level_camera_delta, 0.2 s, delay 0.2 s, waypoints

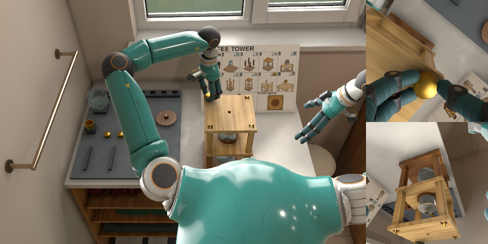R 355 839 764, -51 84 19, -35 0 -94, 126, tips 0 -75 146, 12 74 147, -12 74 147. L 58 864 925, 1 100 1, -54 0 84, 19, tips 0 19 145, 12 -16 146, -12 -18 147. Base. Camera 1971, -3 74 68, 100 4 0

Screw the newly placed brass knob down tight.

R499499500500500500500 L501500501501604500486t500487495i500508497m500510497 B500500500
